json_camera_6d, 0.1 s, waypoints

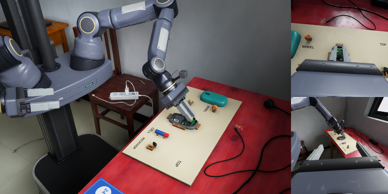R -276 2 765, 90 -9 43, 44 32 -84, 110. L 167 70 968, 61 79 7, -56 49 -67, 15. Camera 661, -5 -83 -56
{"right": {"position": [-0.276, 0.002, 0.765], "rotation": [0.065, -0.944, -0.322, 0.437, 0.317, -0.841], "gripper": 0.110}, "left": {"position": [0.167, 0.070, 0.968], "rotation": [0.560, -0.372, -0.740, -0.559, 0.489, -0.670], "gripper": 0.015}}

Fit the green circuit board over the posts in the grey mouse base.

{"right": {"position": [-0.276, 0.002, 0.764], "rotation": [0.065, -0.945, -0.322, 0.437, 0.316, -0.842], "gripper": 0.110}, "left": {"position": [0.168, 0.077, 0.973], "rotation": [0.560, -0.373, -0.740, -0.559, 0.490, -0.670], "gripper": 0.009}}
